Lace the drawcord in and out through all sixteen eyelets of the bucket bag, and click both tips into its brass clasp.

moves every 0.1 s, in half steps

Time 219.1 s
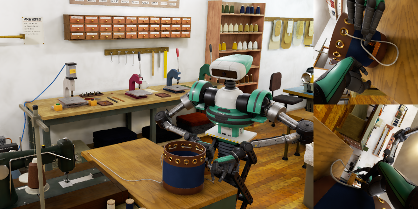C515 R570685661483527405598499482000t514536624i516557626m506545563r490543556l478541551e513666784 L581697634476589460597517480008t515469624i515437626m507457574r490460566l478461559e696640659

Rt500498500i499501500
Rt500498500i499502500
Rt500494500i499506500m500500502r500499501l500499501
Rt500495500m500501504r500497503l500499504
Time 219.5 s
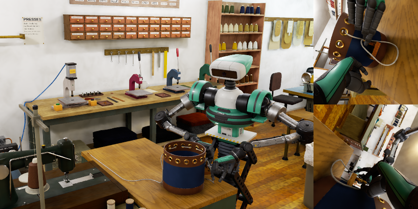C515 R570686661483527405598499482004t514533624i516559626m506545563r490542556l478541551e513666784 L580697634476589460597517480008t515469624i515437626m507457574r490460566l478461559e696640659

Rt501497500m500500505r500498506l500499503
Rm500498507r500499504l501499506
Rm500498506r500500503l501499504
Rm500500503r500501504l501499504
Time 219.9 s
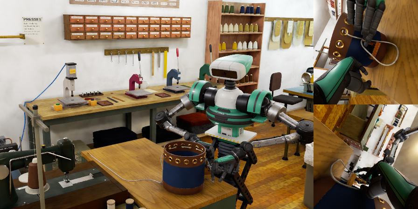C515 R570686661483527405598499482008t515531624i515564626m506543571r490540561l478540557e513666784 L581697634476589460597517480008t515469624i515437626m507457574r490460566l478461559e696640659

Rt501499501m500500502
R502496511m500500502r500501503
R506494522m500500502r500500502l500500501 L502498501
R509492532501498498500m500500502 L502492504503498502500
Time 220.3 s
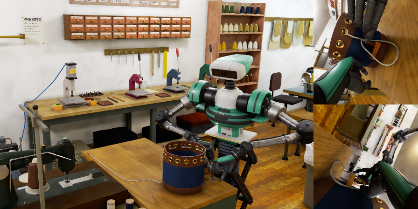C515 R571685664483527405598498482009t516530625i515564626m507544573r490541565l479539559e513666786 L581697634476589460597517480008t515469624i515437626m507457574r490460566l478461559e696640659

R512490537 L504480511509496502500
R512488537503498500500t499500499 L501452528519494505500
R510486533506496499500 L497424548530492507500
R502482527507496500500 L490420566541494509500
